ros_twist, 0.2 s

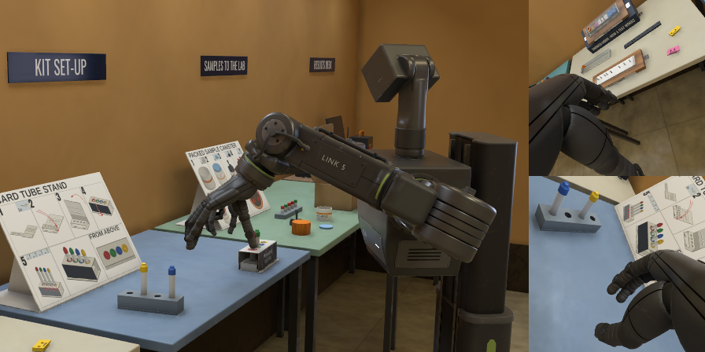R 431 -369 149, 1 1 -100, 97 25 1, 32, tips 12 17 105, 20 62 106, 5 62 105, -8 34 55, -18 32 50. L 461 337 302, -1 1 -100, -99 15 1, 81, tips 12 10 103, 18 -89 104, 3 -90 105, -10 -90 102, -24 -88 86. Base. Camera 513 1496 605, -10 -98 -16, -99 10 2

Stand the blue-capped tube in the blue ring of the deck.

right_twist: {linear: {x: 0.123, y: 0.195, z: 0.005}, angular: {x: -0.02, y: 0.01, z: 0.52}}
right_gripper: {position: 0.032}
right_thumb: {thumb_x: 0.000, thumb_y: 0.000, thumb_z: 0.000}
right_index: {index_x: 0.000, index_y: 0.000, index_z: 0.000}
right_middle: {middle_x: 0.000, middle_y: 0.000, middle_z: 0.000}
right_ring: {ring_x: 0.000, ring_y: 0.000, ring_z: 0.000}
right_little: {little_x: 0.000, little_y: 0.000, little_z: 0.000}
left_twist: {linear: {x: 0.000, y: 0.000, z: 0.000}, angular: {x: 0.00, y: 0.00, z: 0.00}}
left_gripper: {position: 0.081}
left_thumb: {thumb_x: 0.000, thumb_y: 0.000, thumb_z: 0.000}
left_index: {index_x: 0.000, index_y: 0.000, index_z: 0.000}
left_middle: {middle_x: 0.000, middle_y: 0.000, middle_z: 0.000}
left_ring: {ring_x: 0.000, ring_y: 0.000, ring_z: 0.000}
left_little: {little_x: 0.000, little_y: 0.000, little_z: 0.000}
cmd_vel: {linear: {x: 0.000, y: 0.000}, angular: {z: 0.00}}
